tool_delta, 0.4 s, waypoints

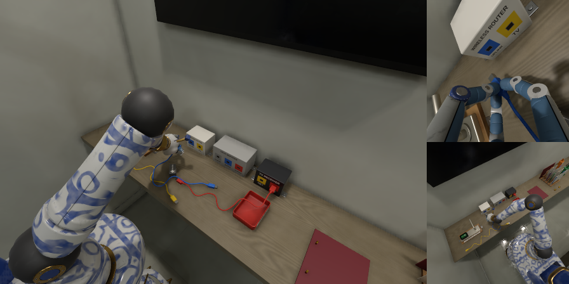R -153 635 699, 20 73 66, -22 69 -69, 5, tips 0 -6 143, 13 5 145, -12 4 146. Base. Camera 705, 2 65 76, 100 -2 0

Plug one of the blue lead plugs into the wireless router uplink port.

R516494522510522520507t500501500i468493478m532494477
